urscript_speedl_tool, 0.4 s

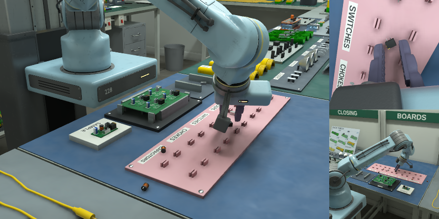R 128 291 673, 3 89 46, 100 0 -6, 20. Base. Camera 319, 0 38 92, 100 0 0

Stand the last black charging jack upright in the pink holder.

speedl(in_tool([-0.015, 0.003, 0.015, 0.29, 0.22, -0.50]), a=5)
rq_move(185)
set_base([0.000, 0.000, 0.000])
